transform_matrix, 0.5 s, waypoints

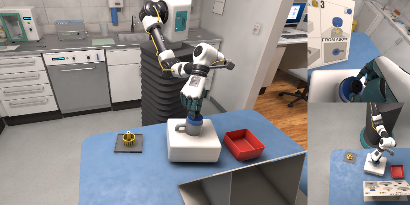R 576 -330 196, 12 5 -99, 38 -93 0, 20, tips 16 22 124, 15 72 125, 6 43 74, -10 41 65, -22 39 59. Base. Camera 969 -798 623, -69 47 -55, 55 83 2
matrix: 0.919 0.378 0.116 0.576 0.374 -0.926 0.050 -0.330 0.126 -0.003 -0.992 0.196; gripper: 0.020; thumb: 0.016 0.022 0.124; index: 0.015 0.072 0.125; middle: 0.006 0.043 0.074; ring: -0.010 0.041 0.065; little: -0.022 0.039 0.059
base: 0.000 0.000 0.000

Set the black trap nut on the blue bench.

matrix: 0.866 -0.443 0.231 0.575 -0.428 -0.897 -0.112 -0.329 0.256 -0.001 -0.967 0.195; gripper: 0.021; thumb: 0.016 0.023 0.124; index: 0.015 0.071 0.125; little: -0.021 0.039 0.059
